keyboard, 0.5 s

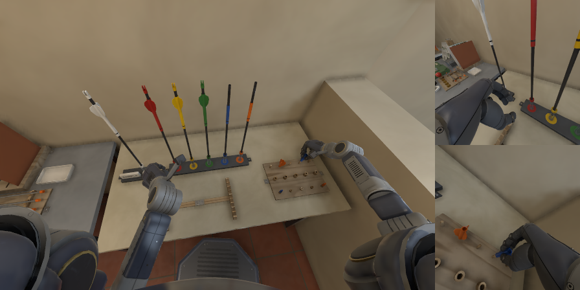R 445 703 444, 0 100 0, -15 0 99, 4, tips 15 36 124, 24 53 126, 6 56 125, -10 40 61, -21 40 55. L -201 573 288, 12 89 45, 88 12 -46, 22, tips 16 -28 125, 24 -66 125, 7 -65 126, -10 -40 66, -21 -39 60. Base. Camera 791, 0 81 59, 100 0 0

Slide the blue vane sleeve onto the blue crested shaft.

R> a27 r96 s9 x4 thumb 0 2 -1 ring 0 1 -2 little -1 0 -3
